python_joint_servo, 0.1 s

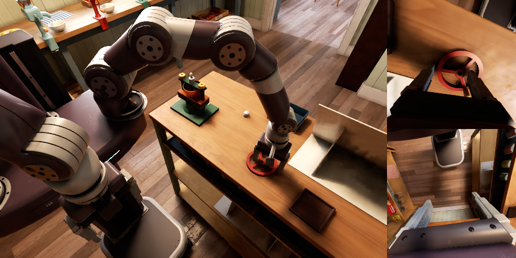R joints -38 -4 33 114 0 37 38, 287 -9 265, 0 0 -100, 0 100 0, 94. L joints 36 55 30 68 -1 27 60, 422 455 23, 0 0 -100, -99 -10 0, 80. Torso joints 858. Base. Camera 535 -3 693, -48 46 -75, 75 66 -7
right.servo_j([-0.670, -0.070, 0.570, 1.989, 0.000, 0.653, 0.670])
right.gripper.move(0.094)
left.servo_j([0.631, 0.961, 0.519, 1.180, -0.010, 0.479, 1.052])
left.gripper.move(0.080)
torso.move(0.858)
base.move(0.000, 0.000, 0.000)

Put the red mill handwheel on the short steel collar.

right.servo_j([-0.670, -0.071, 0.571, 1.990, 0.000, 0.653, 0.669])
left.servo_j([0.631, 0.981, 0.522, 1.168, -0.010, 0.462, 1.052])
